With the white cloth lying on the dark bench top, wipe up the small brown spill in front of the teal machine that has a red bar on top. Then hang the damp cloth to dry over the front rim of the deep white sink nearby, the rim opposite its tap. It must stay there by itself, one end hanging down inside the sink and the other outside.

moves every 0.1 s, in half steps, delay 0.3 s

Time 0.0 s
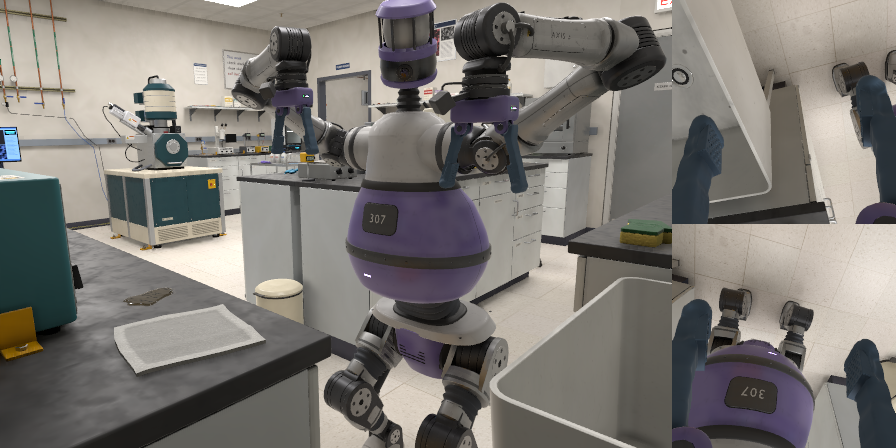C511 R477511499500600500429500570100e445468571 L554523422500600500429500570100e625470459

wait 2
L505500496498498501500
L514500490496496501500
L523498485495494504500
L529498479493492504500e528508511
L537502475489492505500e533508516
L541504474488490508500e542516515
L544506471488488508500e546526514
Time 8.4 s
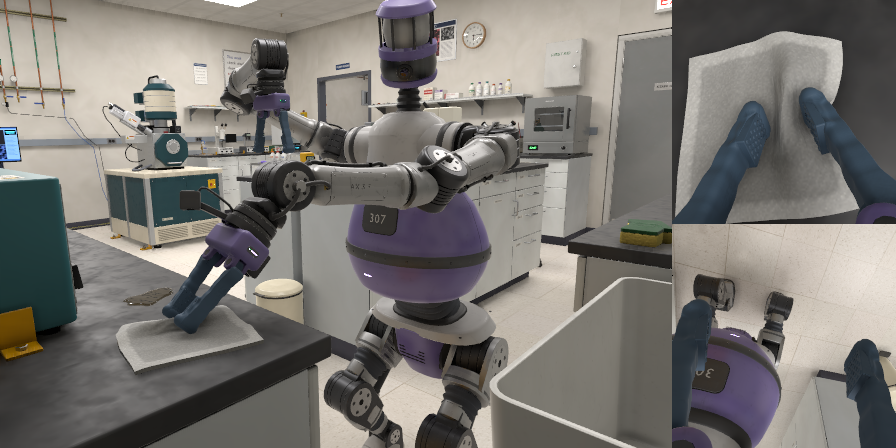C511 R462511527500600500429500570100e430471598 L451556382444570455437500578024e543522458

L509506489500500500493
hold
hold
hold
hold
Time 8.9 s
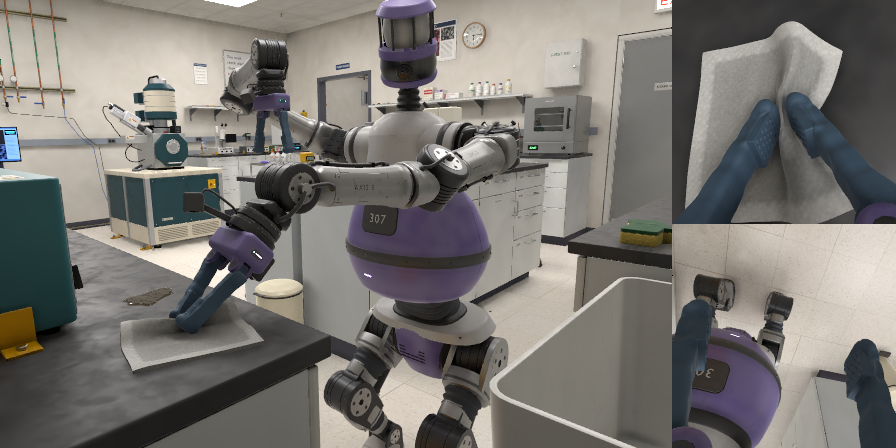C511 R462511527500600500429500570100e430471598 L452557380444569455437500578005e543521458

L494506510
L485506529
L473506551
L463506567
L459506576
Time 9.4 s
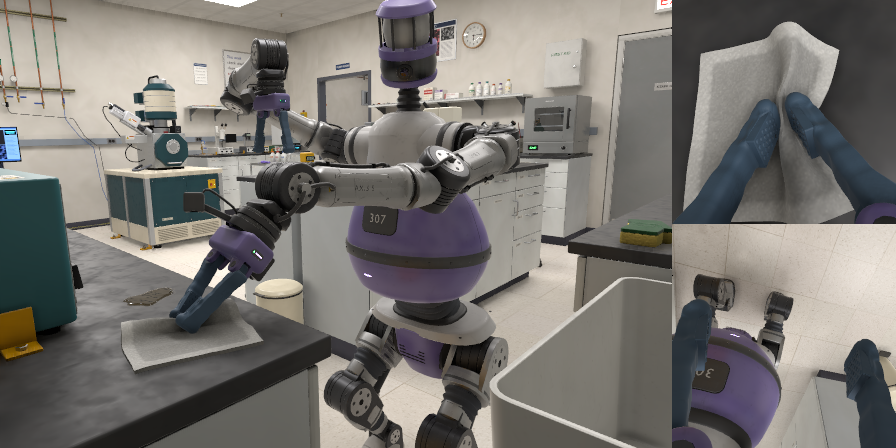C511 R462511527500600500429500570100e430471598 L452556381444569454437500578005e544522458

L458506578501500502500
L459508576
L462508571
L459508553
L454508521
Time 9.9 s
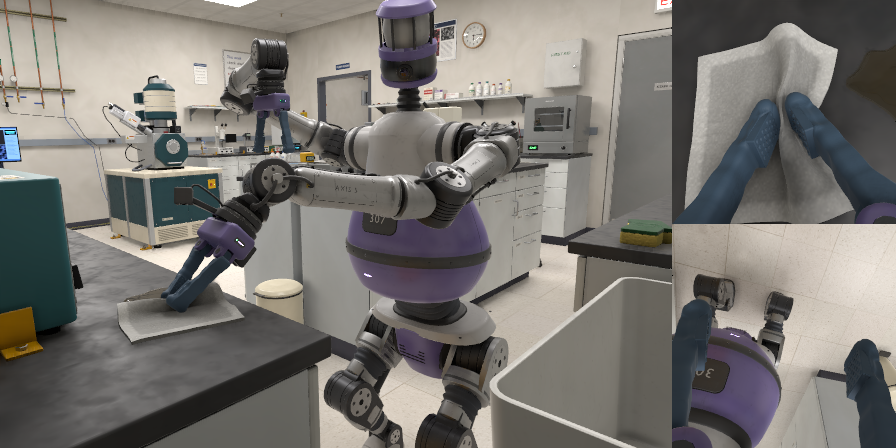C511 R462511527500600500429500570100e430471598 L442557399444569454437500578005e546529458

L455508509
L465506516500500500500
L481506530
L501506541
L518506541
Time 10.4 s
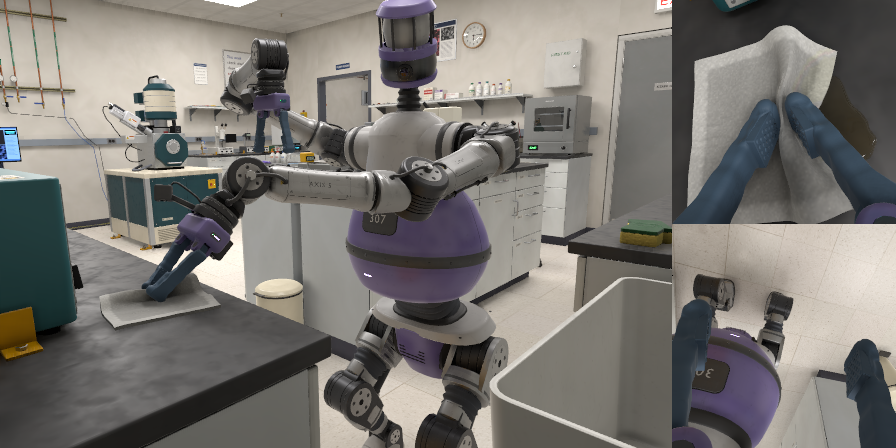C511 R462511527500600500429500570100e430471598 L431557409444569454437500578005e537527465

L530508533
L530508519
L521508502
L504508486
L485508475
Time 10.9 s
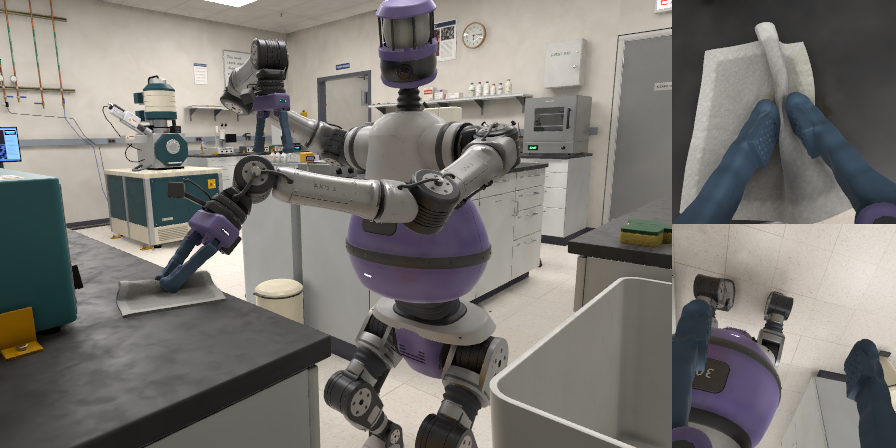C511 R462511527500600500429500570100e430471598 L434556418443568454437500578005e541533462

L467508472
L457508481
L458506497
L465506516
L481506530
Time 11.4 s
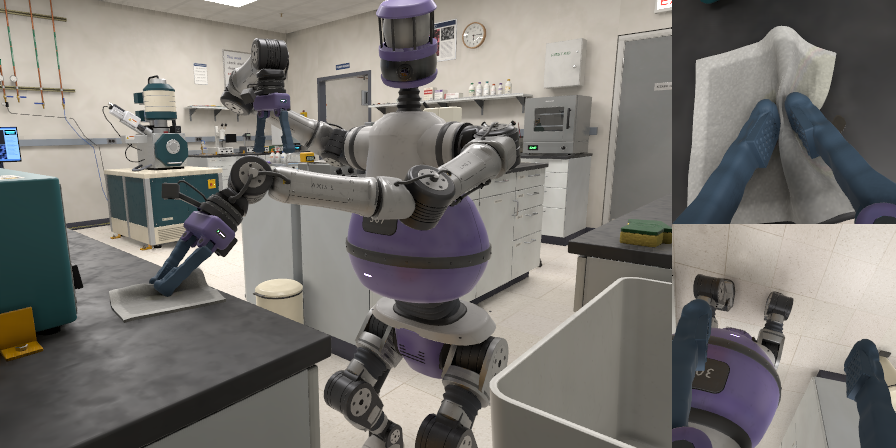C511 R462511527500600500429500570100e430471598 L431557413443568454437500578005e539531463

L499506542
L518506541
L530506533
L530508519
L521508500
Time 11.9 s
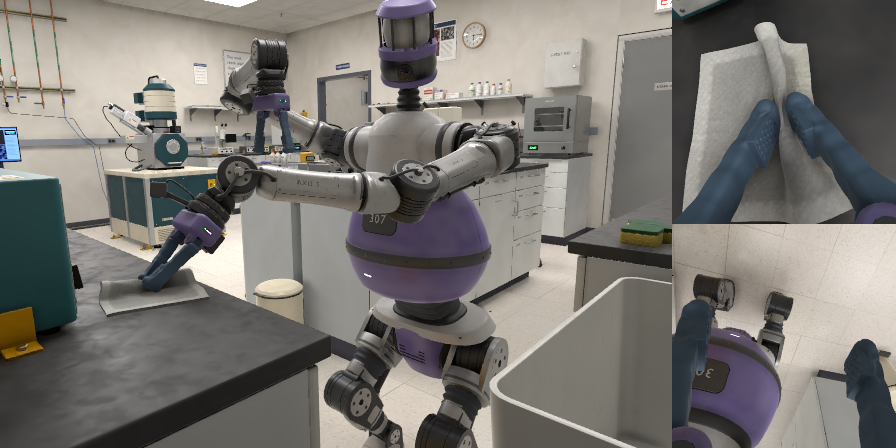C511 R462511527500600500429500570100e430471598 L427556420443568454437500578005e534528468

L504508486
L485508475
L467508472
L455508481
L458508497
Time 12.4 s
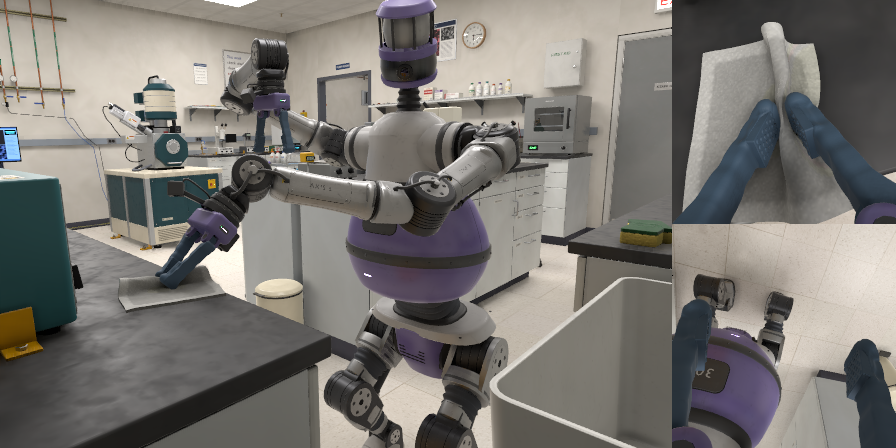C511 R462511527500600500429500570100e430471598 L431556421443568454437500578005e540534464

L467506515
L481506530
L499506542
L518506541
L530506533
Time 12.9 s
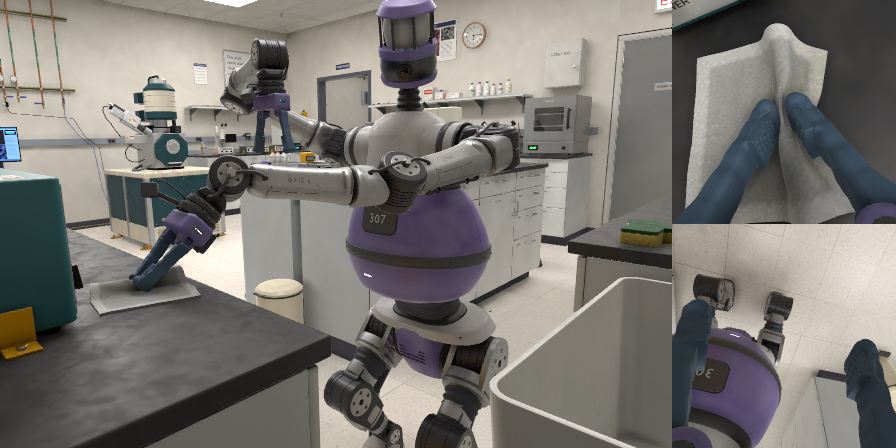C511 R462511527500600500429500570100e430471598 L422556420443568454437500578005e529525473

L530508519
L521508500
L504508486
L485508475
L480508474
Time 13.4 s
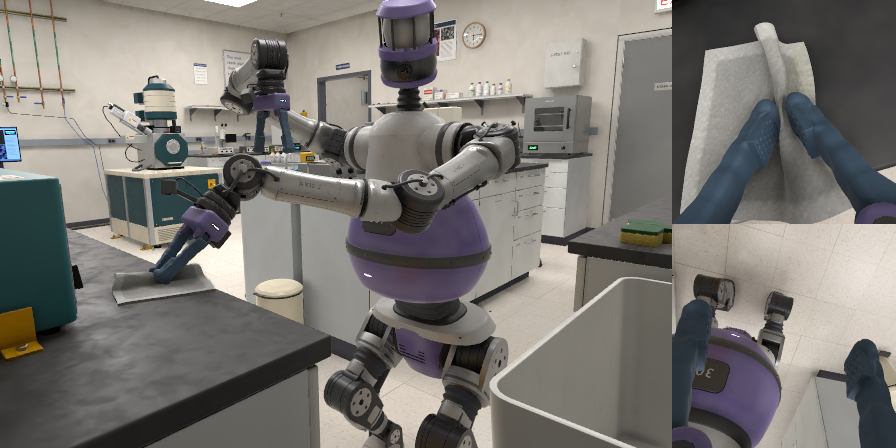C511 R462511527500600500429500570100e430471599 L427556428443568454437500578005e536533468

L488508487
hold
hold
hold
L504484501
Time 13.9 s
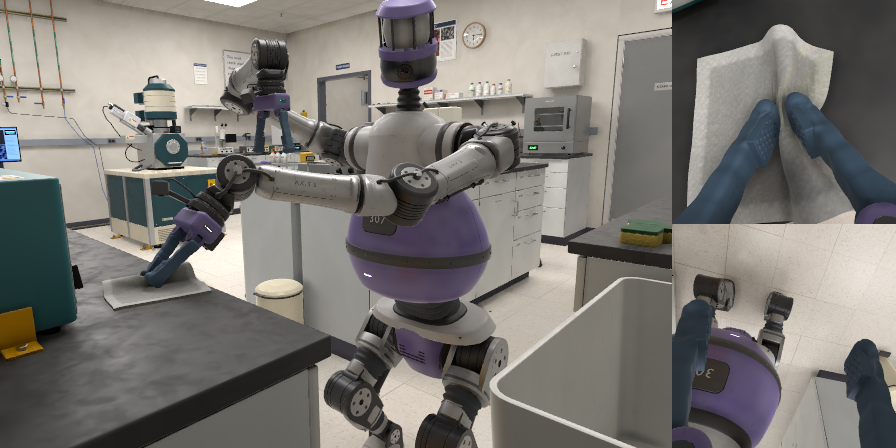C511 R462511527500600500429500570100e430471598 L425556424443568454437500578005e533530469

L511464501501498498500
L518438503
L526418505503498497500
L546416502503496497500
L564426499503496497500
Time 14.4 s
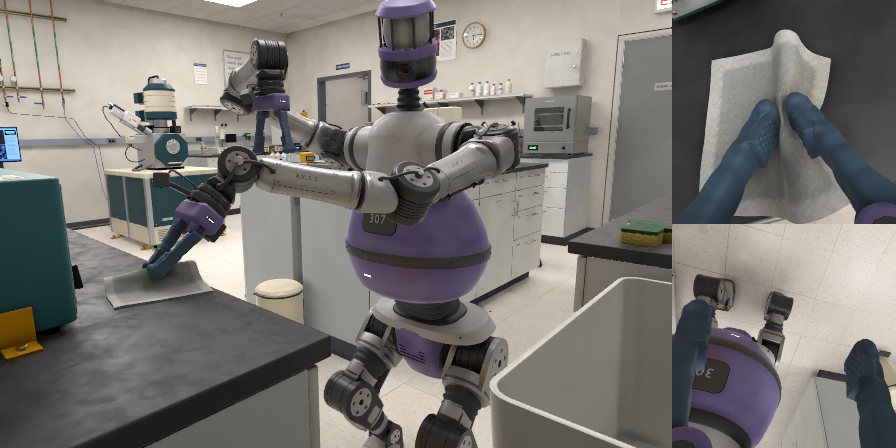C511 R462511526500600500429500570100e430471598 L427552424445569454436500577005e534529468

L585448491503496497500
L596470488503496497500e569512450
L602492486505496496500
L603504483505496495500
L605508483503496495500
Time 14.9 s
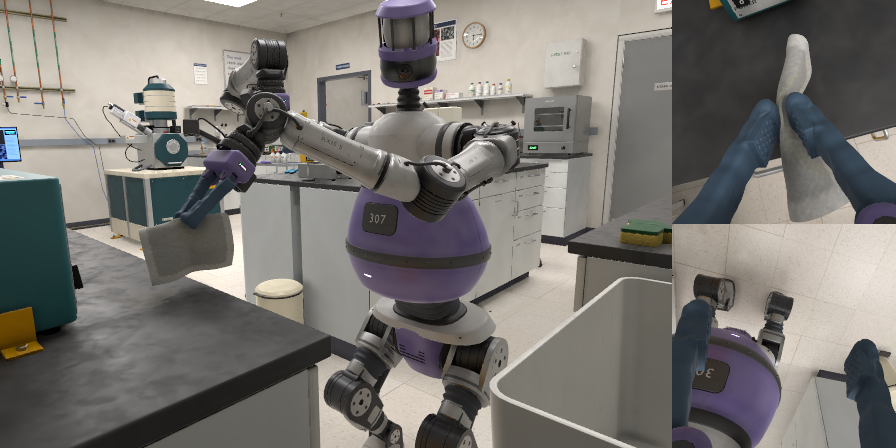C511 R462511527500600500429500570100e430471598 L444533424448572454434500575005e543526459

L605508483503496497500
L605508483503496497500
L603508483505496495500
L605508483505496495500
L605506483503496497500
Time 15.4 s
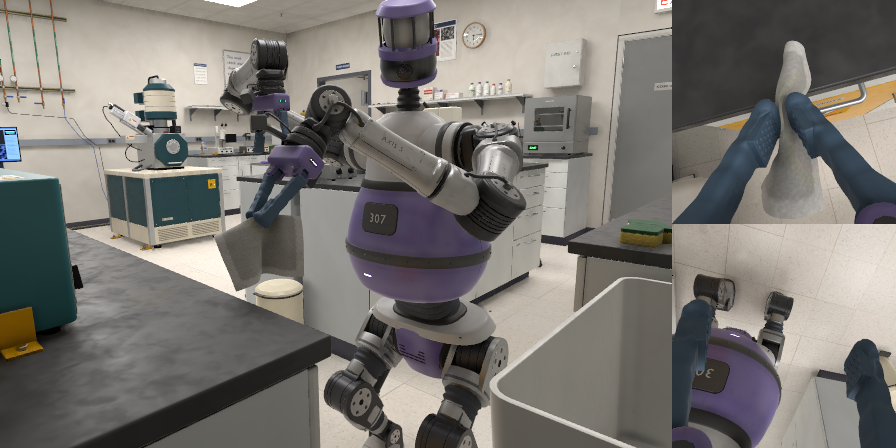C511 R462511527500600500429500570100e430471598 L472533420451574454431499573005e565533449

L605506483503496497500e595500490
L603508483503496497500
L603508483503498495500
L605506483505498495500
L605506483505496496500
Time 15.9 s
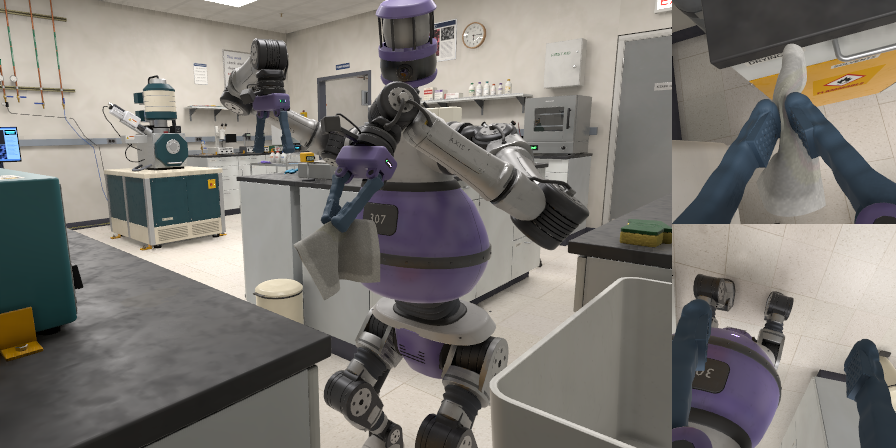C511 R462511527500600500429500570100e430471598 L501534415455577455429500570005e590536445

L603506483503496497500
L603506483503496497500
L597506483503496497500
L583504485503498497500
L564504490503498497500
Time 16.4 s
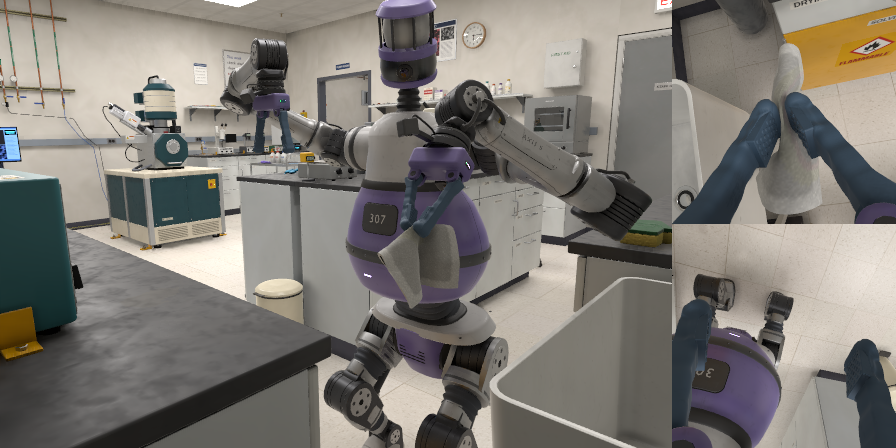C511 R462511527500600500429500570100e430471598 L529536411458579456427500568005e617534448

L536502494501498498500
hold
hold
hold
hold
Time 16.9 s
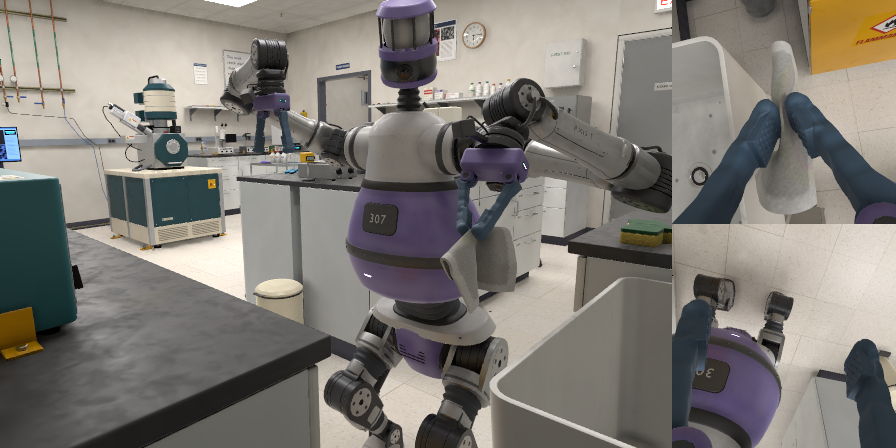C511 R462511527500600500429500570100e430471598 L546537408461581456425500567005e637524455

hold
hold
hold
hold
hold
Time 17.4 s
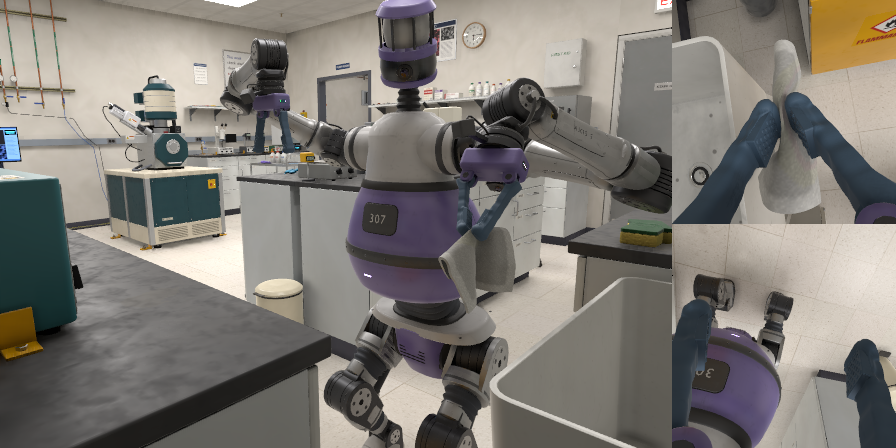C511 R462511527500600500429500570100e430471598 L546537408461581456425500566005e637525455

hold
hold
hold
hold
hold
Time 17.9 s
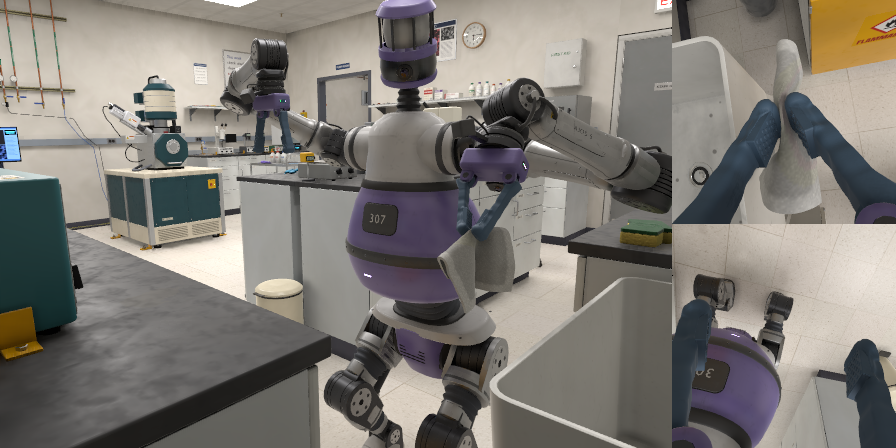C511 R462511527500600500429500570100e430471598 L546537408461581456425500566005e637525455

hold
hold
hold
hold
hold
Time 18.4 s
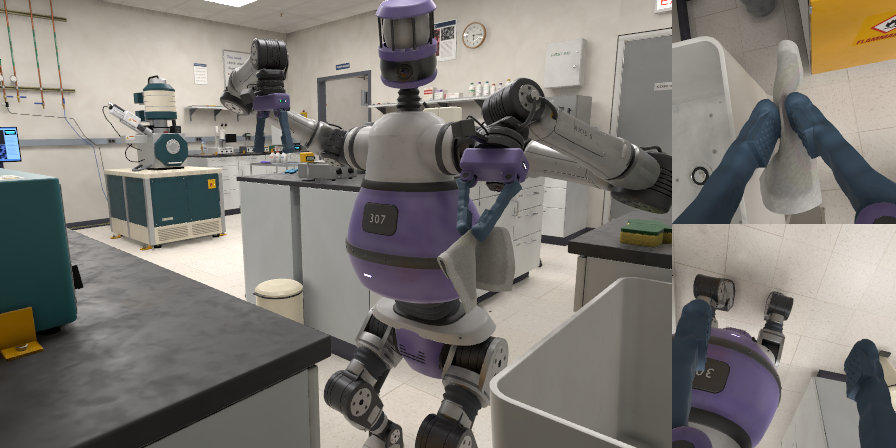C511 R462511527500600500429500570100e430471598 L546537408461581456425500566005e637525455

hold
hold
hold
L519504480495500505500
L540510458490500509500
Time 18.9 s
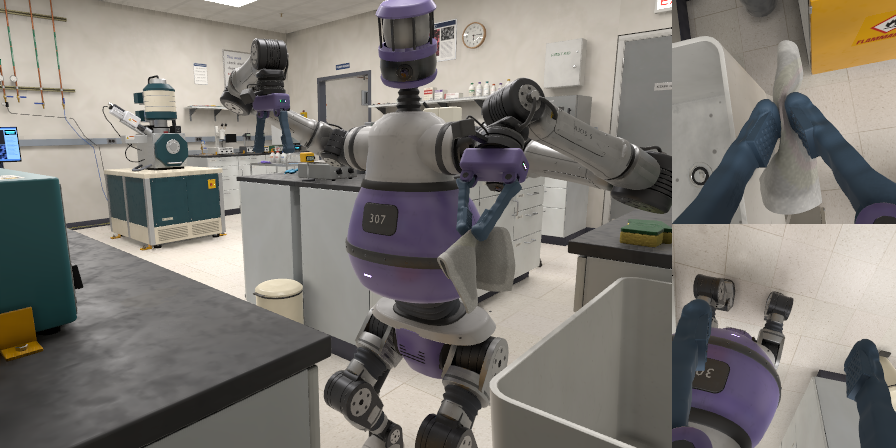C511 R462511527500600500429500570100e430471598 L546537408461581456425500566005e637525455

L553512446485500513500
L557512438483500515500e558352559
L563514435482500516500e535388552
L568520431480500518500
L550538451485500513500
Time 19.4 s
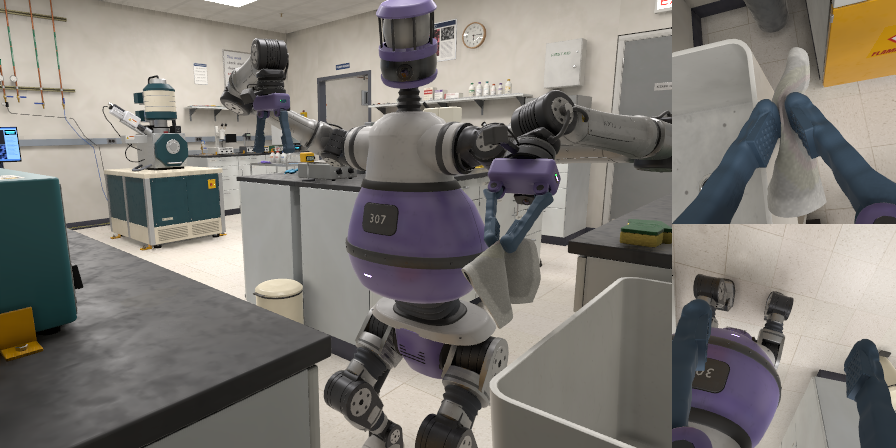C511 R462511527500600500429500570100e430471598 L555540398456574450425500566005e648509462

L523558477
L495564504
L479554521
L469536531
L466526534
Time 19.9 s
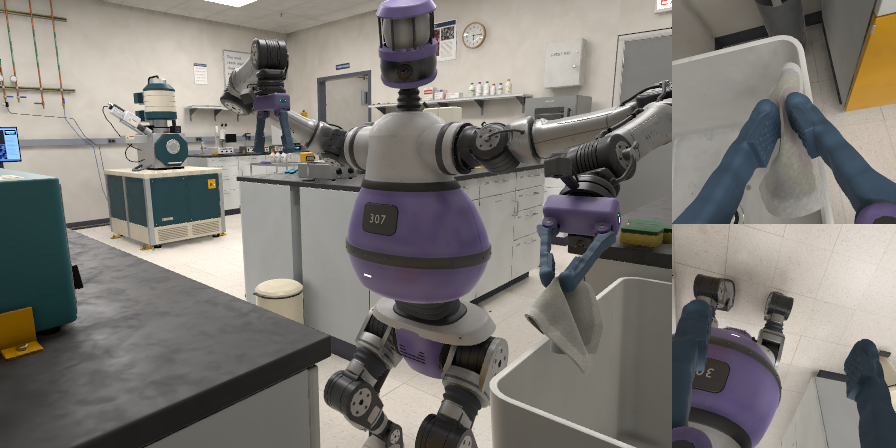C511 R462511527500600500429500570100e430471598 L566550386449563442425501566005e653494470

L477524523507498494500
L493528506515498487500
L507532496522500481500
L514532492524500481500
L510522493517500487500
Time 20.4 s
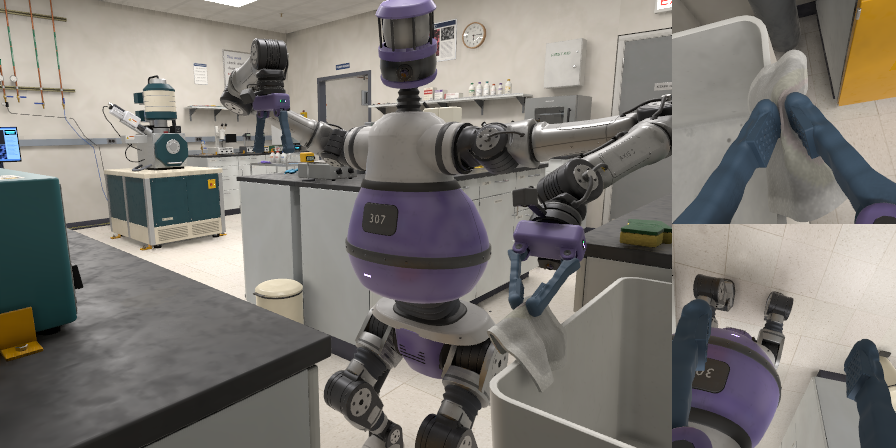C511 R462511527500600500429500570100e430471598 L560559393451567444425501566005e652500467

L505508496
hold
hold
hold
hold
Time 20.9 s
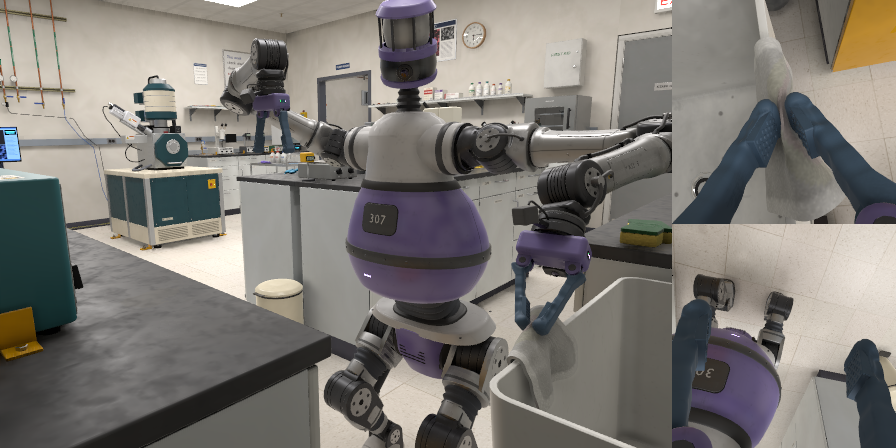C511 R462511527500600500429500570100e430471598 L562565392459579454425500566005e649509463

hold
L500504500
L498508501499502498500
L498512501
L500512500
